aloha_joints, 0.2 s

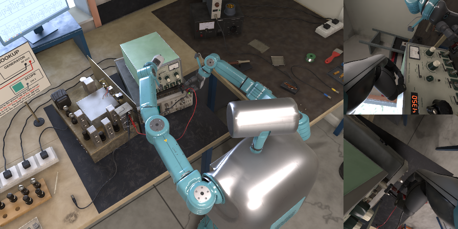R joints 68 22 -39 60 76 -87 129, 627 -119 190, 24 92 -31, -12 -29 -95, 0, tips 17 38 106, 19 54 108, 7 45 63. L joints 101 0 -89 31 113 -33 -57, 740 -24 338, 61 -10 -78, -29 89 -34, 0, tips 16 -40 105, 20 -51 107, 6 -43 69. Torso joints 360. Base. Camera -236 508 1389, 51 -32 -80, -58 -81 -5
[1.768, 0.004, -1.561, 0.543, 1.970, -0.571, -0.992, 0.00, 0.016, -0.040, 0.105, 0.020, -0.051, 0.107, 0.006, -0.043, 0.069, 1.186, 0.379, -0.686, 1.038, 1.322, -1.526, 2.256, 0.00, 0.017, 0.038, 0.106, 0.019, 0.054, 0.108, 0.007, 0.045, 0.063, 0.360, 0.000, 0.000, 0.000]

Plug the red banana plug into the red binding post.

[1.756, -0.013, -1.543, 0.506, 1.982, -0.579, -1.029, 0.00, 0.018, -0.041, 0.105, 0.020, -0.049, 0.107, 0.006, -0.043, 0.069, 1.205, 0.364, -0.688, 0.989, 1.319, -1.521, 2.230, 0.00, 0.021, 0.055, 0.095, 0.023, 0.036, 0.095, 0.007, 0.045, 0.063, 0.360, 0.000, 0.000, 0.000]
